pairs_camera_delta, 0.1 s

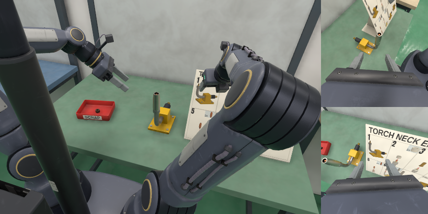R 186 -70 778, -8 24 97, 99 -4 9, 65. L -132 -90 792, 67 55 50, 12 59 -80, 65. Base. Camera 662, 1 -81 -59

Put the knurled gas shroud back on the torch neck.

done
